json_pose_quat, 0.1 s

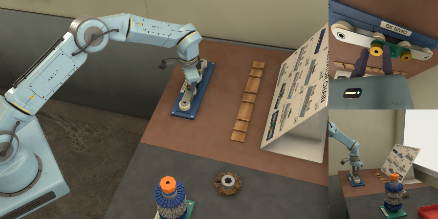R 727 37 69, 0 0 -100, 31 95 0, 34. Base. Camera 245 -833 1056, 26 61 -75, 87 -49 -10
{"arm": {"position": [0.727, 0.037, 0.069], "rotation": [0.001, 0.157, 0.988, -0.001], "gripper": 0.034}, "base": [0.000, 0.000, 0.000]}

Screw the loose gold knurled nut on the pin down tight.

{"arm": {"position": [0.726, 0.036, 0.066], "rotation": [0.001, 0.158, 0.987, -0.001]}}
